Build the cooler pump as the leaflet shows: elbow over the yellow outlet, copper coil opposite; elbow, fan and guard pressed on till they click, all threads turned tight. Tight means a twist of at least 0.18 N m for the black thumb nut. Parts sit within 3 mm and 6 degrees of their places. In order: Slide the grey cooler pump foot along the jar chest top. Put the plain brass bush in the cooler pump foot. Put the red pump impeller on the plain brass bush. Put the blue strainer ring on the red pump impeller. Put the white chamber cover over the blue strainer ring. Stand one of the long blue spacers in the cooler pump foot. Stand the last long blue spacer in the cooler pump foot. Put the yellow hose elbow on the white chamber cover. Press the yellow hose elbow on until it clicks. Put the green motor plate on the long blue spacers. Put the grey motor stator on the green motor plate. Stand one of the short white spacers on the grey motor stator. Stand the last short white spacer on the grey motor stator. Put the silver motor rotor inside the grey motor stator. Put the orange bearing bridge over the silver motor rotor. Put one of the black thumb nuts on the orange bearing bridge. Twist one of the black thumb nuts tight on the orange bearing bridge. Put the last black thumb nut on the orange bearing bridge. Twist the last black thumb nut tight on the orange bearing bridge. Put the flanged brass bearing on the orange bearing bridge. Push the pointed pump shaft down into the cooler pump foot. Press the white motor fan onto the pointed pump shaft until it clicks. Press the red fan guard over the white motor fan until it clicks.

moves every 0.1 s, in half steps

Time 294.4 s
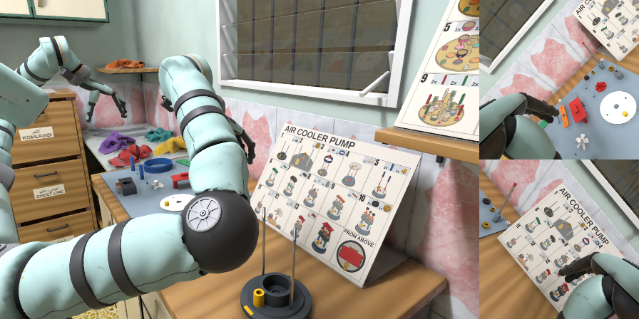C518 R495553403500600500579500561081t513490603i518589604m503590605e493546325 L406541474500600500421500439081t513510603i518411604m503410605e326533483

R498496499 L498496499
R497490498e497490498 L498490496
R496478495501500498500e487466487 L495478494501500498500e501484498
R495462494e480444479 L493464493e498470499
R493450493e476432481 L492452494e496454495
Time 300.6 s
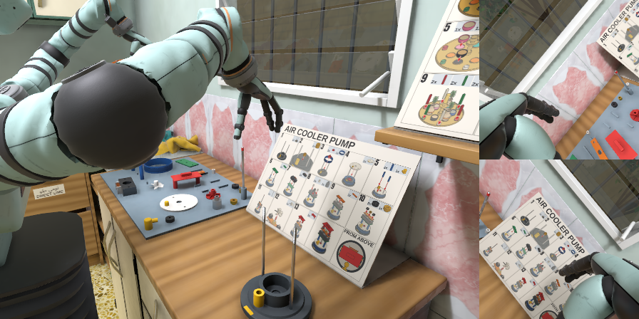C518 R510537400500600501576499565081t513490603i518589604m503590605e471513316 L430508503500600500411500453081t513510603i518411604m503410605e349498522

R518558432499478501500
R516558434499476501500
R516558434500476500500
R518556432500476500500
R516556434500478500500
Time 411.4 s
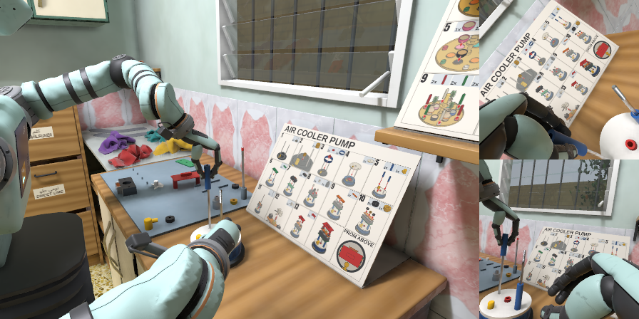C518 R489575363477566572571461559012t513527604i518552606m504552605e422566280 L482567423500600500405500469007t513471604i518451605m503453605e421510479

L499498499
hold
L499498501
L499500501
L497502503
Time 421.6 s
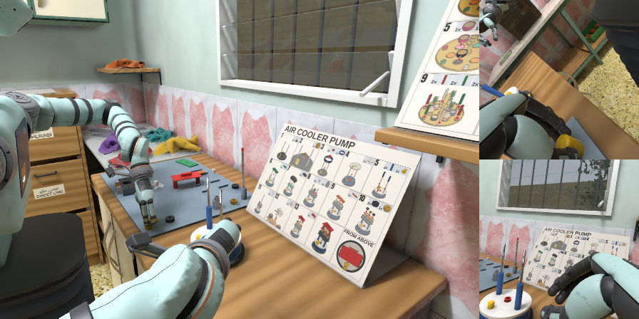C518 R489575363477566572571461559012t513527604i518552606m504552605e422566280 L437607441500600501449500586014t513475604i518449605m504447606e389545522

L507448510500498500500
L511454514500492500500
L514472517500484500500
L513486516500474500500
L508492511500468500500
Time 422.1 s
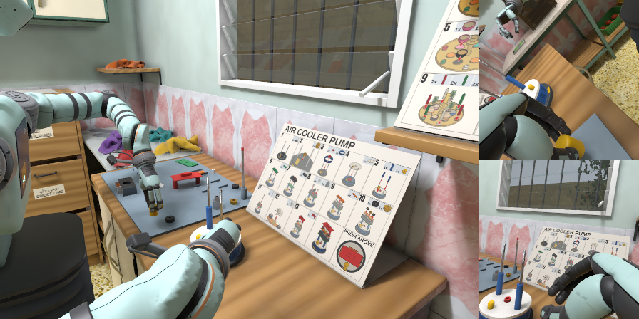C518 R489575363477566572571461559012t513527604i518552606m504552605e422566280 L441598445500600501436499577014t513475604i518449605m504447606e387538523

L508494511499464499500
L510496513499464499500
L511498514500464500500
L514498517500464500500
L515498519501464499500
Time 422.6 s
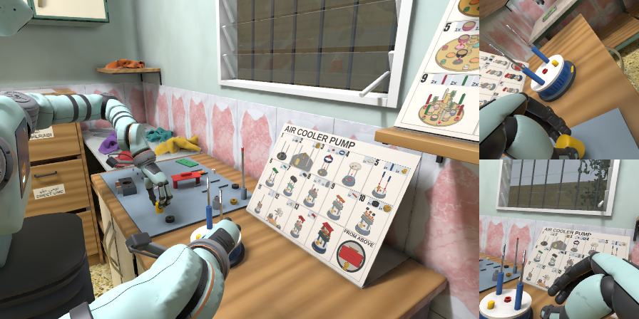C518 R489575363477566572571461559012t513527604i518552606m504552605e422566280 L445598449500600500414500551014t513475604i518449605m504447606e386540523

L517498520501464499500
L517500520500464500500t502487496i499507497m500507497
L515500519500464500500t501488497i499506498
L515498519501464499500e513500493
L517498520501464499500m500506498
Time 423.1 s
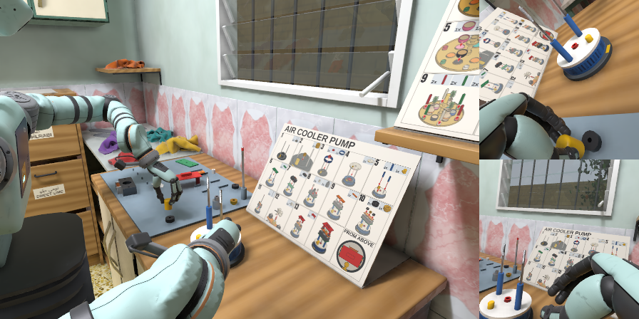C518 R489575363477566572571461559012t513527604i518552606m504552605e422566280 L450598454499600500402499522014t513475605i518449605m504448606e389542522

L517500520501464499500
L517500517500464500500
L517498520500464500500i499507498
L517498520501466499500
L517498520501466499500
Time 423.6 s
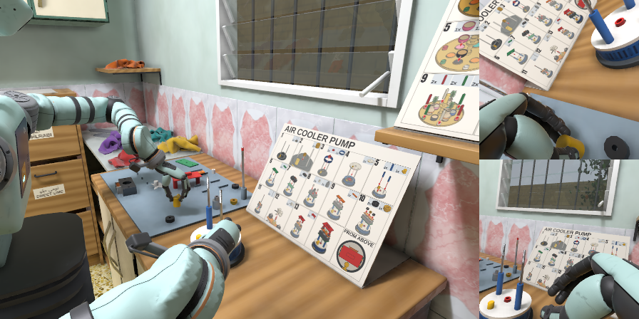C518 R489575363477566572571461559012t513527604i518552606m504552605e422566280 L456599460500600500401500484014t513475605i518449605m503448606e393543519

L517500520500464500500
L515500519500464500500
L515498519501464499500
L517498520501464499500
L517498520501464499500i500506498
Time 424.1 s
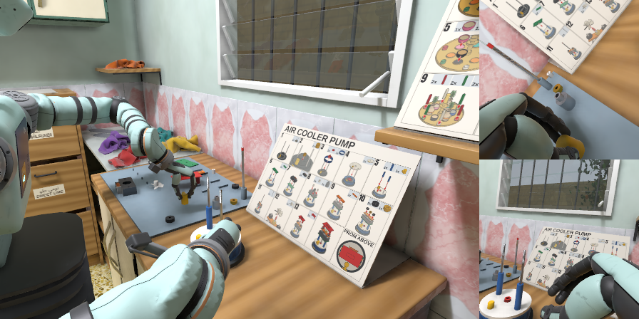C518 R489575363477566572571461559012t513527604i518552606m504552605e422566280 L461599465500600500413500451014t513475605i518449605m503448606e398542515

L515498519500464500500
L515498519500464500500
L517498520501464499500
L515500519501464499500
L513498516500464500500
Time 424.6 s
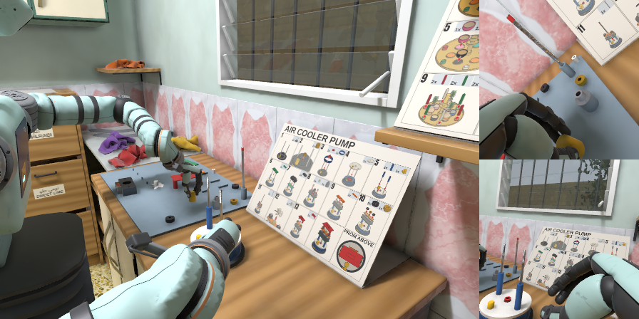C518 R489575363477566572571461559012t513527604i518552606m504552605e422566280 L466600470500600500435500424014t513475605i518449605m503448606e404541510

L508498511500466500500
L504500507501470499500
L504502507501474499500
L508508511500484500500
L511518514
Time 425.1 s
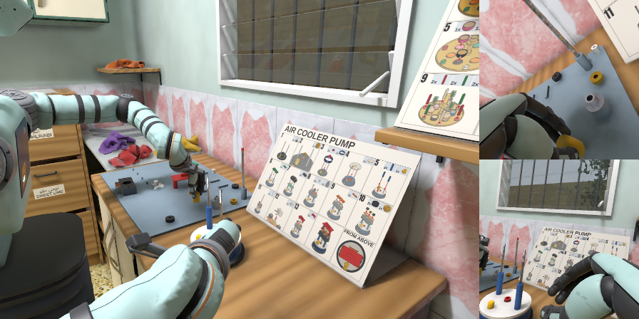C518 R489575363477566572571461559012t513527604i518552606m504552605e422566280 L469602472499600500454500411014t513475605i518449605m503448606e409540506

L507526510
L503526506
L500514503
hold
L496498501
L496498501
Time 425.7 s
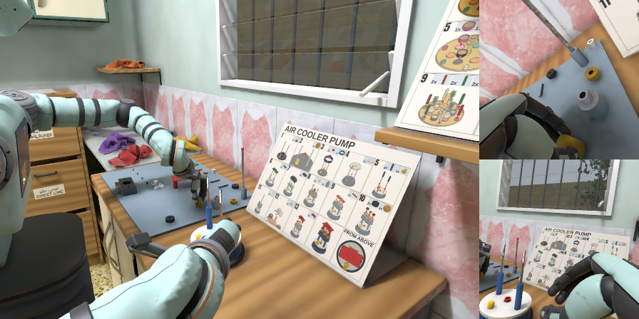C518 R489575363477566572571461559012t513527604i518552606m504552605e422566280 L470607474500600500453500412014t513475605i518449605m503448606e409544505

Lt499488497
hold
Lt500494499i500503499m500503499
Lt501500500i500499500m500501500
Lt501501500m500499500
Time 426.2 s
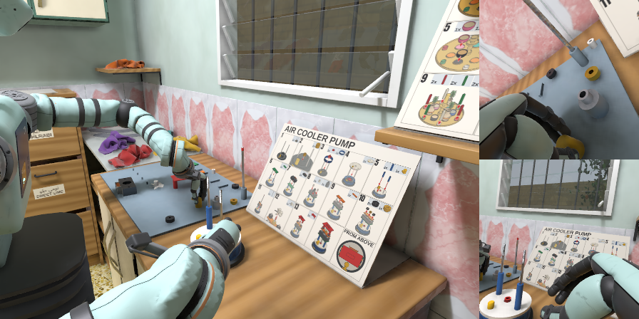C518 R489575363477566572571461559012t513527604i518552606m504552605e422566280 L470607474500600500453500412015t513476605i518449605m503447606e409544505

Lt500501500i500498500m500498500
Lt500502500i500498500m500497500
Lt500502500i500497500m500497500
Lt500507499i500491500m500492499
Li500491500m500492499
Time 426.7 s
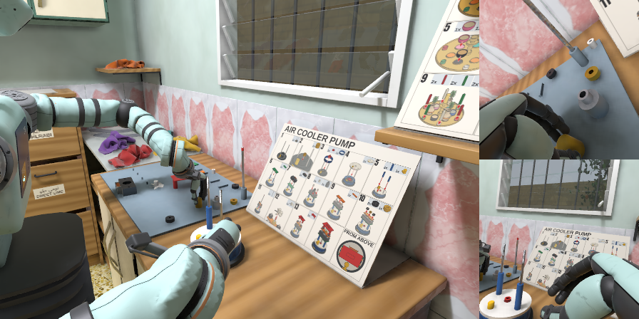C518 R489575363477566572571461559012t513527604i518552606m504552605e422566280 L470607474500600500453500412023t513479605i518444606m503443606e409544505

hold
Lm500498500
hold
hold
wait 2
L497476500
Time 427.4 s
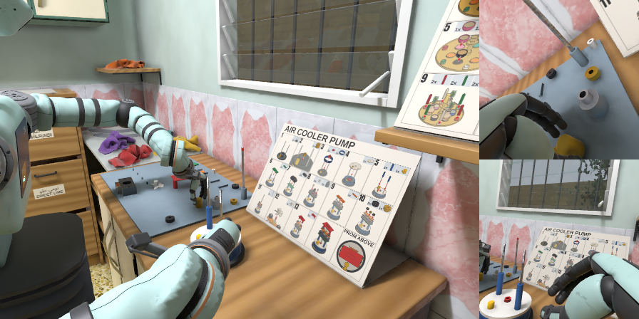C518 R489575363477566572571461559012t513527604i518552606m504552605e422566280 L470606474500600500453500412034t513484604i518437606m503437606e409544505

L497454500
L497446500
L499450501500506500500
L499468501500540500500
L497488500500576500500
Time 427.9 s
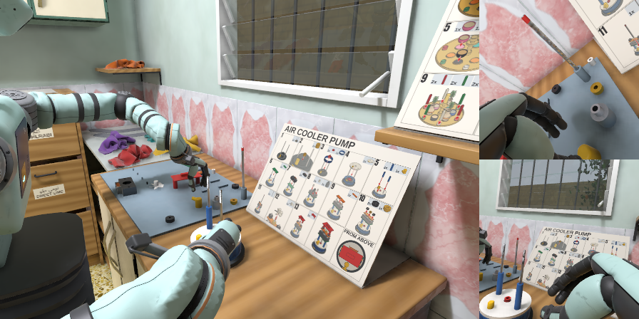C518 R489575363477566572571461559012t513527604i518552606m504552605e422566280 L470596473499600500436500423034t513484604i518437606m503437606e406538509

L497496503500592500500
L497498503500596500500
L496498501499596499500e437512542
L497498500499596499500
L499498501499598499500
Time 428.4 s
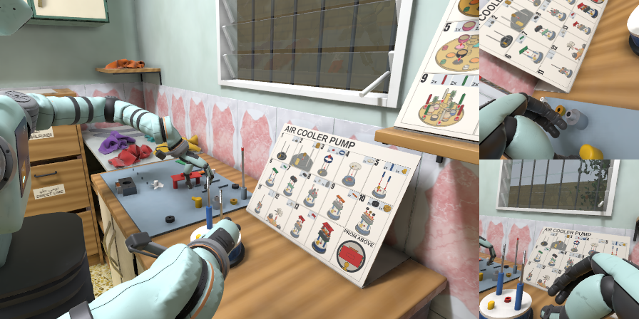C518 R489575363477566572571461559012t513527604i518552606m504552605e422566280 L470596473499600501400499503034t513484604i518437606m503437606e391543521

L497498503497596500500
L497498503499596499500
L500498503499596499500
L501496501497594500500
L499498499497596500500
